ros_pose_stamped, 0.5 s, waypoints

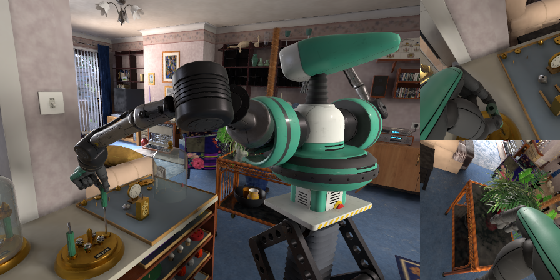R 380 -426 1332, 0 -1 -100, 100 -1 0, 96, tips 15 -12 123, 21 106 124, 4 106 125, -13 107 122, -28 104 102. L 294 601 1015, 21 -34 -92, -85 -53 0, 5, tips 15 -32 124, 16 -59 126, 6 -44 65, -10 -43 58, -22 -41 52. Base. Camera -447 641 1332, 85 -48 -22, -48 -87 4
right_pose: {position: {x: 0.3800, y: -0.4261, z: 1.3323}, orientation: {x: 0.711, y: 0.703, z: -0.004, w: 0.004}}
right_gripper: {position: 0.0960}
right_thumb: {thumb_x: 0.0150, thumb_y: -0.0120, thumb_z: 0.1231}
right_index: {index_x: 0.0211, index_y: 0.1056, index_z: 0.1242}
right_middle: {middle_x: 0.0040, middle_y: 0.1063, middle_z: 0.1253}
right_ring: {ring_x: -0.0125, ring_y: 0.1067, ring_z: 0.1216}
right_little: {little_x: -0.0281, little_y: 0.1044, little_z: 0.1022}
left_pose: {position: {x: 0.2941, y: 0.6005, z: 1.0150}, orientation: {x: 0.857, y: -0.473, z: 0.176, w: 0.100}}
left_gripper: {position: 0.0046}
left_thumb: {thumb_x: 0.0154, thumb_y: -0.0318, thumb_z: 0.1243}
left_index: {index_x: 0.0157, index_y: -0.0586, index_z: 0.1257}
left_middle: {middle_x: 0.0065, middle_y: -0.0442, middle_z: 0.0647}
left_ring: {ring_x: -0.0100, ring_y: -0.0428, ring_z: 0.0577}
left_little: {little_x: -0.0219, little_y: -0.0415, little_z: 0.0523}
base: {forward: 0.0000, left: 0.0000, turn_left: 0.000}

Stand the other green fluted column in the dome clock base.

right_pose: {position: {x: 0.3798, y: -0.4263, z: 1.3320}, orientation: {x: 0.711, y: 0.703, z: -0.004, w: 0.004}}
right_thumb: {thumb_x: 0.0149, thumb_y: -0.0120, thumb_z: 0.1231}
left_pose: {position: {x: 0.2948, y: 0.5998, z: 1.0101}, orientation: {x: 0.855, y: -0.478, z: 0.178, w: 0.095}}
left_gripper: {position: 0.0000}
left_thumb: {thumb_x: 0.0161, thumb_y: -0.0409, thumb_z: 0.1217}
left_index: {index_x: 0.0178, index_y: -0.0490, index_z: 0.1228}
left_middle: {middle_x: 0.0064, middle_y: -0.0442, middle_z: 0.0649}
left_ring: {ring_x: -0.0101, ring_y: -0.0428, ring_z: 0.0567}
left_little: {little_x: -0.0215, little_y: -0.0416, little_z: 0.0516}
base: {forward: 0.0001, left: 0.0000, turn_left: 0.000}
